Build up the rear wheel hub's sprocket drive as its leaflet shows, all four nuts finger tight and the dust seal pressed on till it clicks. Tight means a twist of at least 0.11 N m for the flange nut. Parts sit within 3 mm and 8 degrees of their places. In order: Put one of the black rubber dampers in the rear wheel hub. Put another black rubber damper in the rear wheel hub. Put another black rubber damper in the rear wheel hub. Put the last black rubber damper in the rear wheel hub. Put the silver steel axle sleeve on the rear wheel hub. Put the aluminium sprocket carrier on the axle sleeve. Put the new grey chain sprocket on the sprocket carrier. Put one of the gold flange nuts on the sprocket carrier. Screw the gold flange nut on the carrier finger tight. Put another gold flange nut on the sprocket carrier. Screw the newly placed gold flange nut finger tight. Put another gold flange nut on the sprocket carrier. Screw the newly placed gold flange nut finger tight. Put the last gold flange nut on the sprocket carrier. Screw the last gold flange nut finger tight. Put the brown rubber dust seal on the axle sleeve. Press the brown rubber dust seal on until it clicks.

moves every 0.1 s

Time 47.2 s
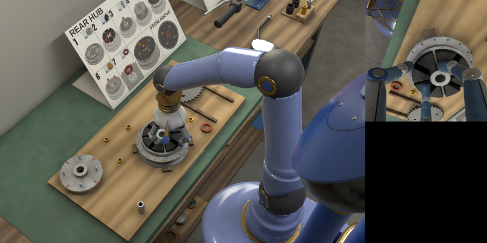C554 R491767431502600500419502559050t500466647i528516646m471516647e545658393

R498496496
R496492488i501500500
R490493473m499501500
R484496459
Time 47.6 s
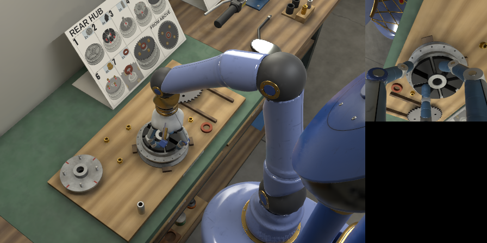C554 R488765425502600500419502559052t500466647i530517646m471516647e545657390

R480499451i499500500
R479501447499500501500
R479502446
R479503447
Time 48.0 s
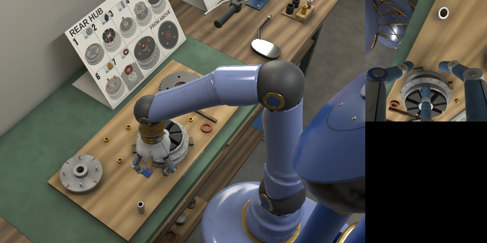C554 R479765402502600500419501559052t500466647i529517646m471517647e543657384

R480505449
R482506453499500501500e487504504
R487506466
R492506481
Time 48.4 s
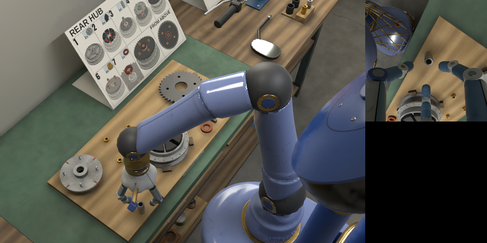C554 R472767384501600500419501559052t500466647i529517646m471517647e538658385

R496504492
R499501498
hold
hold
hold
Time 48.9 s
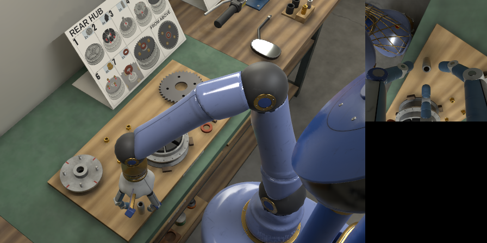C554 R471769381501600500419501559052t500466647i529517646m471517647e536658385

hold
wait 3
R500502500t500506500i496498501m505497500
R500504500
R500508501t500506500i496497500
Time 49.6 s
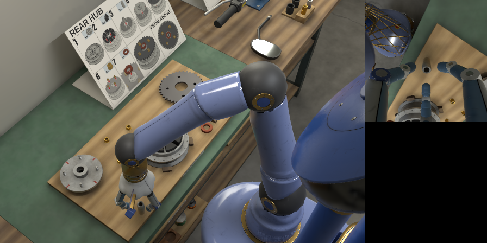C554 R471770381501600500419501559045t500470647i527516647m474515647e536659386

R500511501t500505500i495497500m505497500
R500512500t500505498i494496498m505497498
R501512500t500512495i484491493m515491493
R500509500t500502499i497498499m503498499
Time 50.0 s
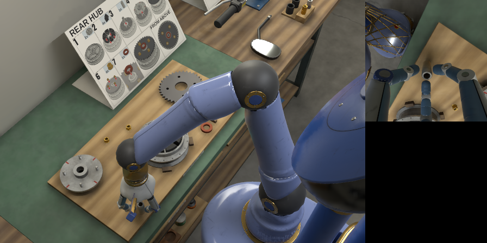C554 R471775381501600500419501559022t500480644i516509644m484509643e533660388

R500505500t500497502i503501502m497502502
Rt500494503i507504504
hold
Ri501501500
hold
Rt500503500i497498500m502499500
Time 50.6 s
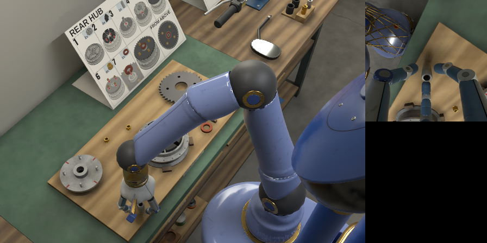C554 R471776381501600500419501559034t500475647i521512647m478513647e532660388

Rt500505500i496498500m504497500
Rt500505500i496498500
Rt500505500i495497500m504497500
Rt500505500i496497500m505498500
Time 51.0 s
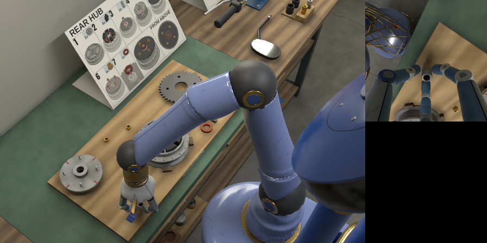C554 R471776381501600500419501559024t500480647i517510647m482510647e532660388

Rt500505500i496497500m505498500
Rt500505500i495497500m505498500
Rt500503500i499500500m505497500
Rt500503498i495498497m504497497
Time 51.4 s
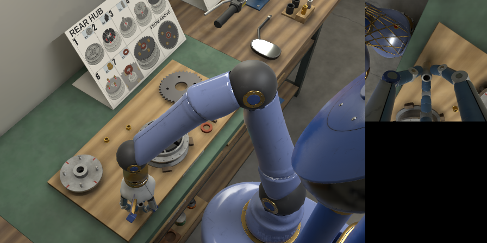C554 R471776381501600500419501559017t500485647i515508648m485509648e532660388

Rt500506497i491495495m508495495
R500499501m507496495
R501495503t500504498i494496497m505497497
R502489508i494497497
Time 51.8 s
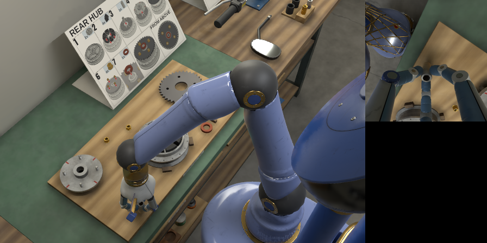C554 R471776381501600500419501559016t500485647i514508647m486508646e533660388

R505482521
R508478534
R510477543t500505498i493497497m506497497
R511477547t500506497i492496496m507496496
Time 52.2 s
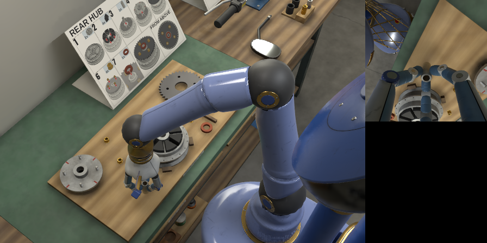C554 R474766395500600499419501559016t500485646i514508647m486508646e541658386

R512478550i491496496m508496496
R512480551
R512483551
R513486551
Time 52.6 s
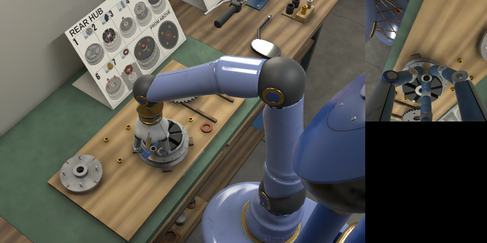C554 R480758417500600499419501559015t500485646i514508646m486508646e545657388

R512492548
R510499543
R507507529
R504511513
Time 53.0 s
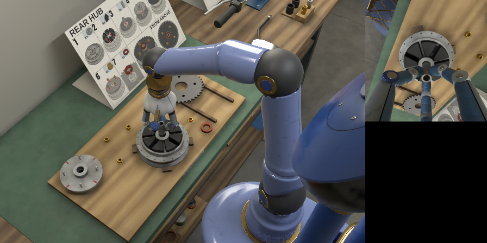C554 R484756434501600499419501559015t500485646i514508646m486508646e545659395

R501507503
hold
R500500500
hold
hold
